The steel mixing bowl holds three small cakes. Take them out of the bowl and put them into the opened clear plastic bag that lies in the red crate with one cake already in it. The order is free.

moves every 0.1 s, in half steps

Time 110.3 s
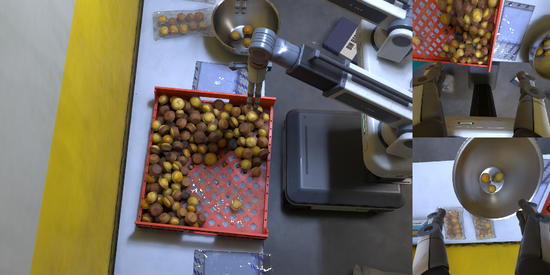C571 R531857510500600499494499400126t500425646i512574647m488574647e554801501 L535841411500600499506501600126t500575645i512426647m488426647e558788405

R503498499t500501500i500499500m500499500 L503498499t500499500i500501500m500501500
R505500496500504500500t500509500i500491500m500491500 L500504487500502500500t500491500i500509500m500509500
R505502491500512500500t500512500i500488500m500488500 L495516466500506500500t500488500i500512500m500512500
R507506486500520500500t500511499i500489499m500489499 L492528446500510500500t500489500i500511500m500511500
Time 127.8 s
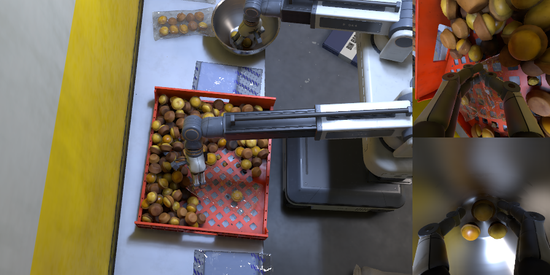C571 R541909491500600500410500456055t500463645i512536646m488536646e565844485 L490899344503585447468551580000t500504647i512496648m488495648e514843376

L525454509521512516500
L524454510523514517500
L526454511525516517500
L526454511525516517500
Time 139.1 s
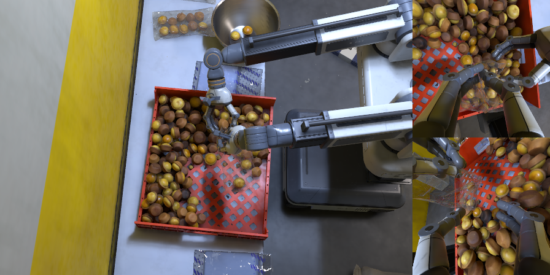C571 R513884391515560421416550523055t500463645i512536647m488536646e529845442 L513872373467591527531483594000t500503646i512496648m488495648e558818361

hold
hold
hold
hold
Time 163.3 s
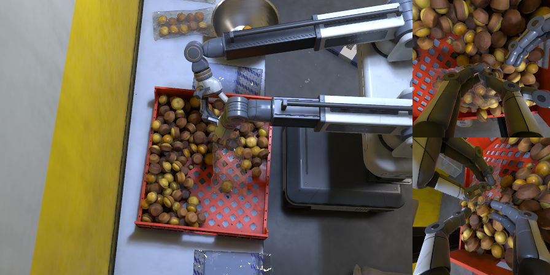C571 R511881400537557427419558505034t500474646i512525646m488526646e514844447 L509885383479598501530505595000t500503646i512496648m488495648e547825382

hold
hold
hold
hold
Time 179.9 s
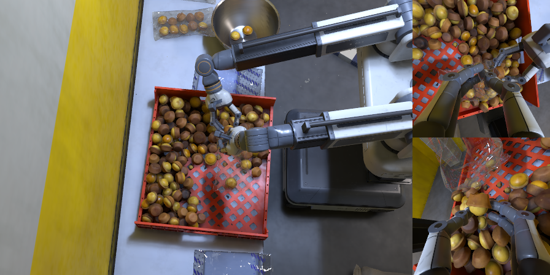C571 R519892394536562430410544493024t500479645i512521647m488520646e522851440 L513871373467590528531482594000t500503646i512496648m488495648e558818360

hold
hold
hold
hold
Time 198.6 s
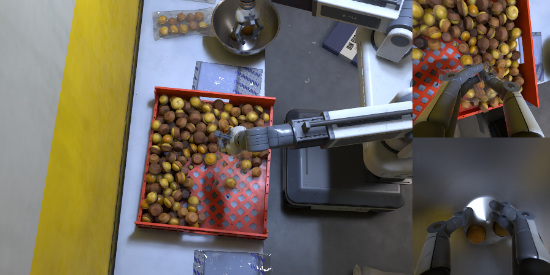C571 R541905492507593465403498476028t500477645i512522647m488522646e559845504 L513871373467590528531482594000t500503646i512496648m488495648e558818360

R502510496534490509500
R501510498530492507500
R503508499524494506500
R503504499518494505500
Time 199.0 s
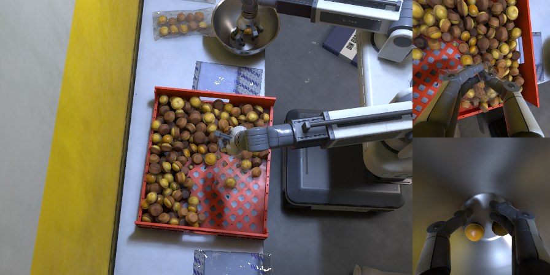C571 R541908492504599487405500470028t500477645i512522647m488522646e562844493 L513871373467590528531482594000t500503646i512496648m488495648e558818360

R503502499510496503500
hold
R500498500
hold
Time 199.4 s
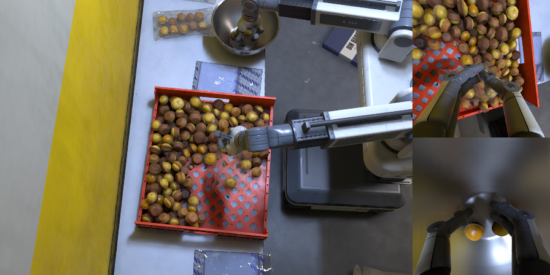C571 R541909492503600491405500468028t500477645i512522647m488522646e563844490 L513871373467590528531482594000t500503646i512496648m488495648e558818360

hold
Rt500496500i500504500m500504500
Rt500491500i500509500m500509500
hold
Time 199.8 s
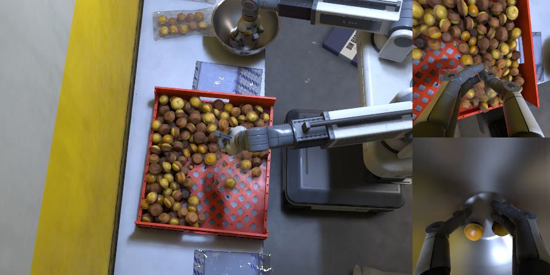C571 R541909492503600491405500468032t500475645i512524647m488524646e563844490 L513871373467590528531482594000t500503646i512496648m488495648e558818360

hold
hold
hold
hold
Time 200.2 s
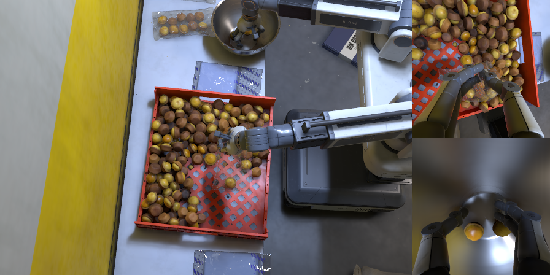C571 R541909492503600491405500468045t500468645i512531647m488531646e563844490 L513871373467590528531482594000t500503646i512496648m488495648e558818360

hold
hold
hold
hold
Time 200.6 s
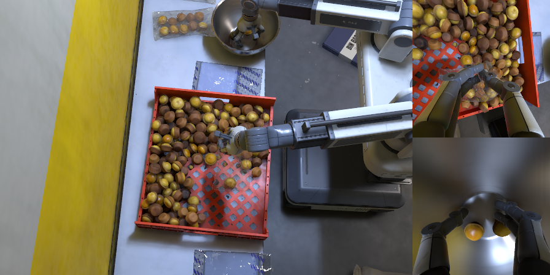C571 R541909492503600491405500468045t500468645i512531647m488531646e563844490 L513871373467590528531482594000t500503646i512496648m488495648e558818360

hold
hold
hold
hold
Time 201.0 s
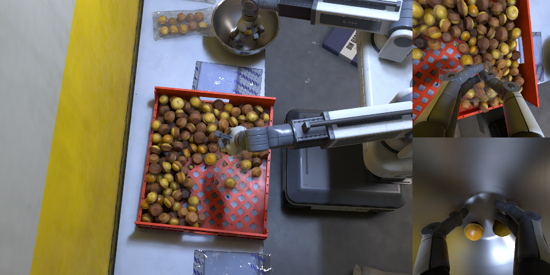C571 R541909492503600491405500468045t500468645i512531647m488531646e563844490 L513871373467590528531482594000t500503646i512496648m488495648e558818360

hold
hold
hold
hold
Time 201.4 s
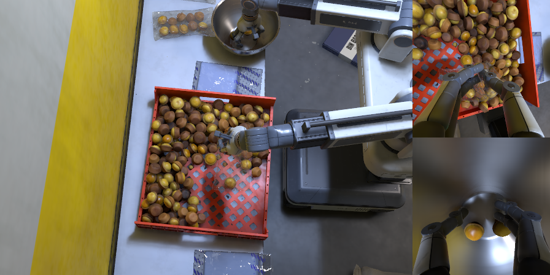C571 R541909492503600491405500468045t500468645i512531647m488531646e563844490 L513871373467590528531482594000t500503646i512496648m488495648e558818360

hold
hold
hold
hold
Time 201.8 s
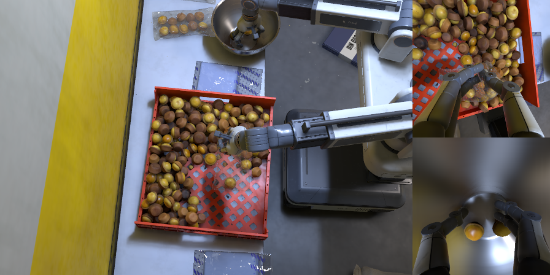C571 R541909492503600491405500468045t500468645i512531647m488531646e563844490 L513871373467590528531482594000t500503646i512496648m488495648e558818360

hold
hold
hold
hold
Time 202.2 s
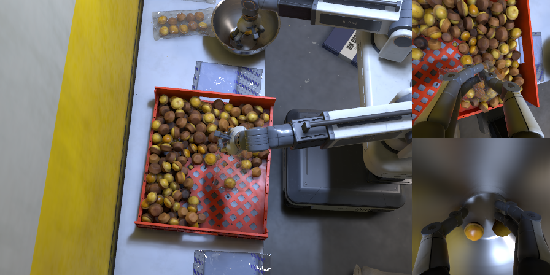C571 R541909492503600491405500468045t500468645i512531647m488531646e563844490 L513871373467590528531482594000t500503646i512496648m488495648e558818360

hold
hold
hold
hold
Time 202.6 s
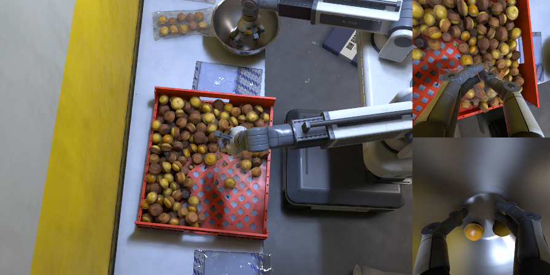C571 R541909492503600491405500468045t500468645i512531647m488531646e563844490 L513871373467590528531482594000t500503646i512496648m488495648e558818360

hold
hold
hold
hold
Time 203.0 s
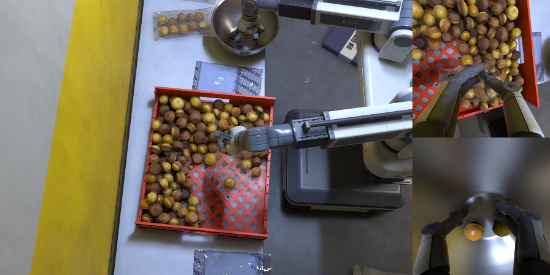C571 R541909492503600491405500468045t500468645i512531647m488531646e563844490 L513871373467590528531482594000t500503646i512496648m488495648e558818360

hold
hold
hold
hold
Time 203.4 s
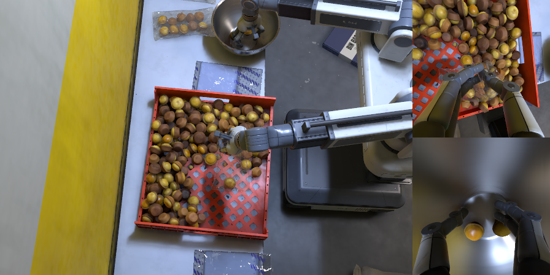C571 R541909492503600491405500468045t500468645i512531647m488531646e563844490 L513871373467590528531482594000t500503646i512496648m488495648e558818360

hold
hold
hold
hold
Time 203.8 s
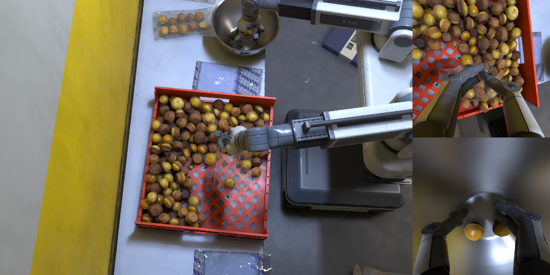C571 R541909492503600491405500468045t500468645i512531647m488531646e563844490 L513871373467590528531482594000t500503646i512496648m488495648e558818360

hold
hold
hold
hold
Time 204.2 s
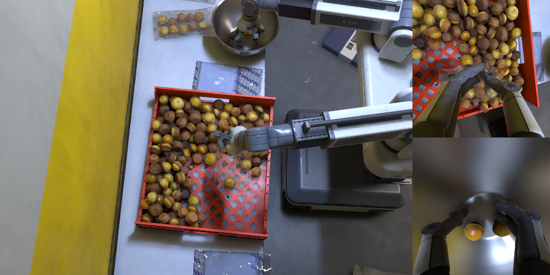C571 R541909492503600491405500468045t500468645i512531647m488531646e563844490 L513871373467590528531482594000t500503646i512496648m488495648e558818360

hold
hold
hold
hold
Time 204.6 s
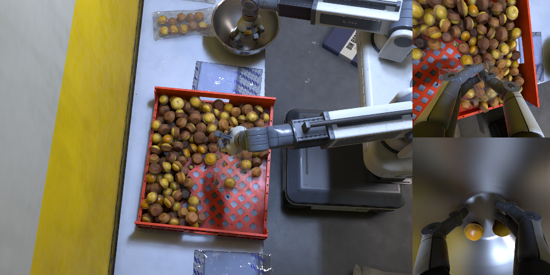C571 R541909492503600491405500468045t500468645i512531647m488531646e563844490 L513871373467590528531482594000t500503646i512496648m488495648e558818360

hold
hold
hold
hold
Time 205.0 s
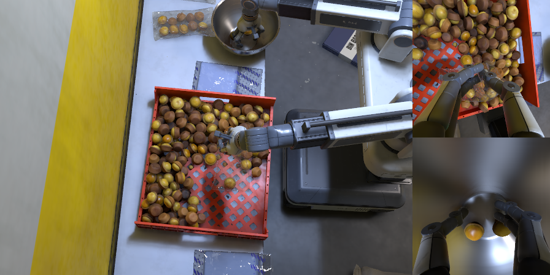C571 R541909492503600491405500468045t500468645i512531647m488531646e563844490 L513871373467590528531482594000t500503646i512496648m488495648e558818360

hold
hold
hold
hold
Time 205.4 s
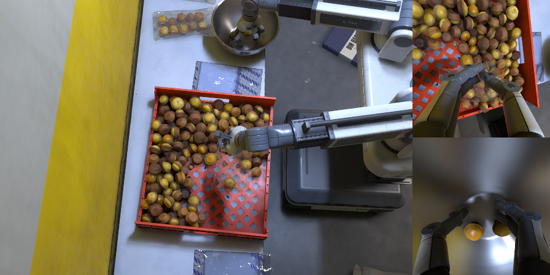C571 R541909492503600491405500468045t500468645i512531647m488531646e563844490 L513871373467590528531482594000t500503646i512496648m488495648e558818360

hold
hold
hold
hold
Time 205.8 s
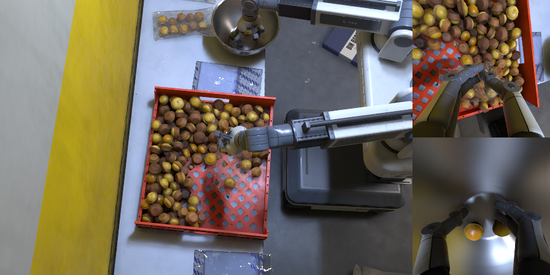C571 R541909492503600491405500468045t500468645i512531647m488531646e563844490 L513871373467590528531482594000t500503646i512496648m488495648e558818360

hold
hold
hold
hold
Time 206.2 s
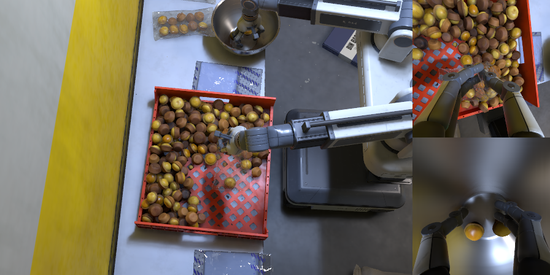C571 R541909492503600491405500468045t500468645i512531647m488531646e563844490 L513871373467590528531482594000t500503646i512496648m488495648e558818360

hold
hold
hold
hold
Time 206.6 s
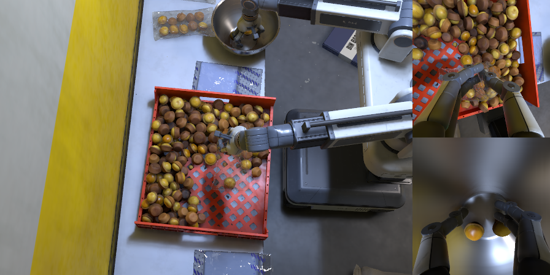C571 R541909492503600491405500468045t500468645i512531647m488531646e563844490 L513871373467590528531482594000t500503646i512496648m488495648e558818360

hold
hold
hold
hold
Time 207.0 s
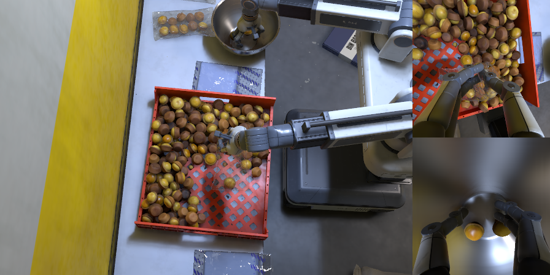C571 R541909492503600491405500468045t500468645i512531647m488531646e563844490 L513871373467590528531482594000t500503646i512496648m488495648e558818360

hold
hold
hold
hold
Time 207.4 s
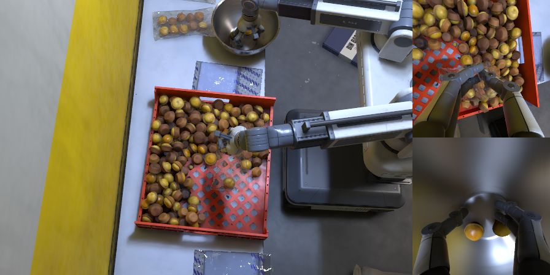C571 R541909492503600491405500468045t500468645i512531647m488531646e563844490 L513871373467590528531482594000t500503646i512496648m488495648e558818360

hold
hold
hold
hold
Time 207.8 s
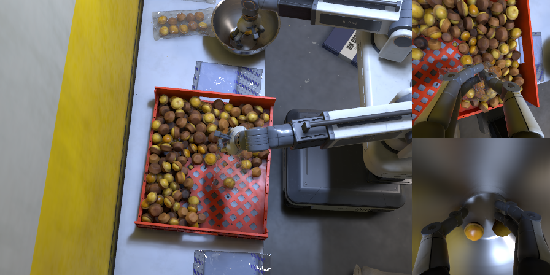C571 R541909492503600491405500468045t500468645i512531647m488531646e563844490 L513871373467590528531482594000t500503646i512496648m488495648e558818360

hold
hold
hold
hold
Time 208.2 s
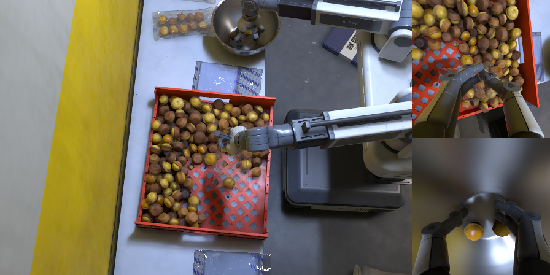C571 R541909492503600491405500468045t500468645i512531647m488531646e563844490 L513871373467590528531482594000t500503646i512496648m488495648e558818360

hold
hold
hold
hold
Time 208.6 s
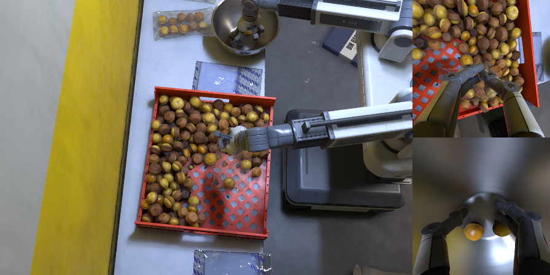C571 R541909492503600491405500468045t500468645i512531647m488531646e563844490 L513871373467590528531482594000t500503646i512496648m488495648e558818360

hold
hold
hold
hold
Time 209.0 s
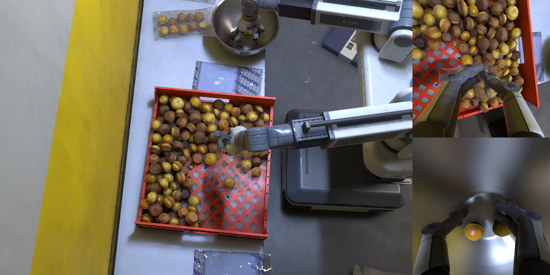C571 R541909492503600491405500468045t500468645i512531647m488531646e563844490 L513871373467590528531482594000t500503646i512496648m488495648e558818360

hold
hold
hold
hold
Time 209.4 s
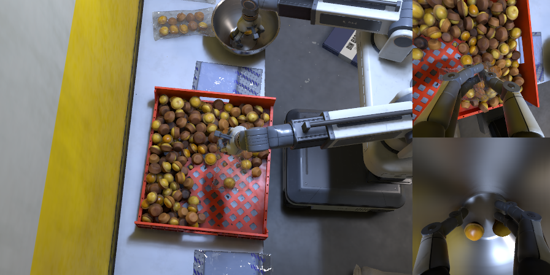C571 R541909492503600491405500468045t500468645i512531647m488531646e563844490 L513871373467590528531482594000t500503646i512496648m488495648e558818360

hold
hold
hold
hold
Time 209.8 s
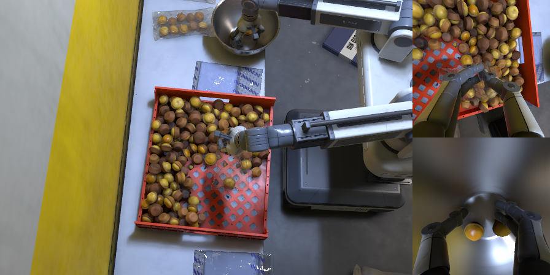C571 R541909492503600491405500468045t500468645i512531647m488531646e563844490 L513871373467590528531482594000t500503646i512496648m488495648e558818360

hold
hold
hold
hold
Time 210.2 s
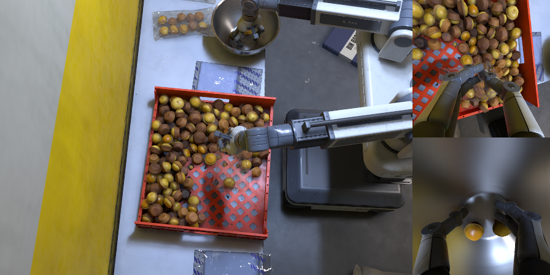C571 R541909492503600491405500468045t500468645i512531647m488531646e563844490 L513871373467590528531482594000t500503646i512496648m488495648e558818360

hold
hold
hold
hold
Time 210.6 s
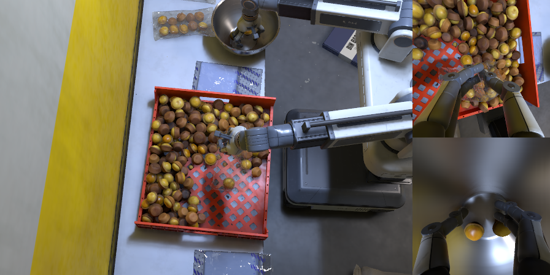C571 R541909492503600491405500468045t500468645i512531647m488531646e563844490 L513871373467590528531482594000t500503646i512496648m488495648e558818360

hold
hold
hold
hold
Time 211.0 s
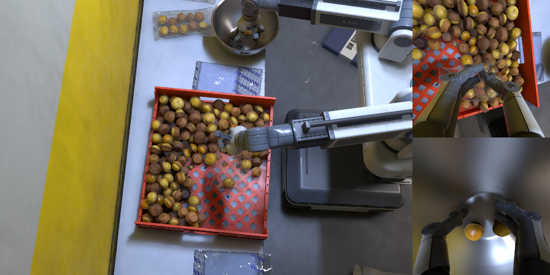C571 R541909492503600491405500468045t500468645i512531647m488531646e563844490 L513871373467590528531482594000t500503646i512496648m488495648e558818360

hold
hold
hold
hold
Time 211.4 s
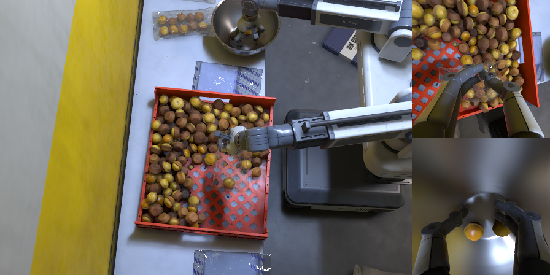C571 R541909492503600491405500468045t500468645i512531647m488531646e563844490 L513871373467590528531482594000t500503646i512496648m488495648e558818360

hold
hold
hold
hold
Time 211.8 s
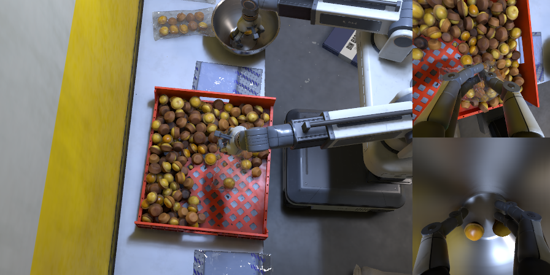C571 R541909492503600491405500468045t500468645i512531647m488531646e563844490 L513871373467590528531482594000t500503646i512496648m488495648e558818360

hold
hold
hold
hold
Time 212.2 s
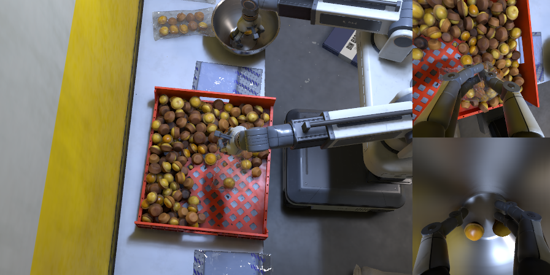C571 R541909492503600491405500468045t500468645i512531647m488531646e563844490 L513871373467590528531482594000t500503646i512496648m488495648e558818360

hold
hold
hold
hold
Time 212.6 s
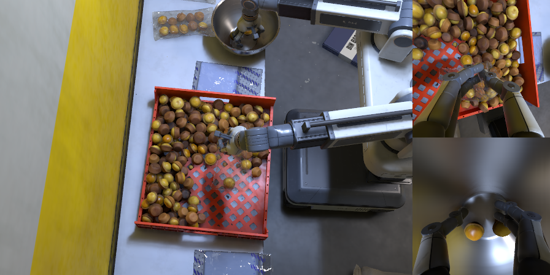C571 R541909492503600491405500468045t500468645i512531647m488531646e563844490 L513871373467590528531482594000t500503646i512496648m488495648e558818360

hold
hold
hold
hold
